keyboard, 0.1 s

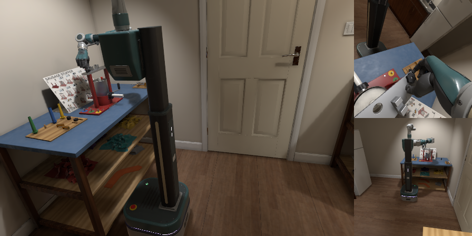R -648 290 1485, -1 100 -1, 16 -1 -99, 24, tips 15 20 124, 15 74 125, 6 43 74, -10 41 66, -21 39 59. Base. Camera 1349, -3 43 90, 100 7 0

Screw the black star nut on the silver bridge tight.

> q10 x3 thumb 0 2 0 index 0 -2 0
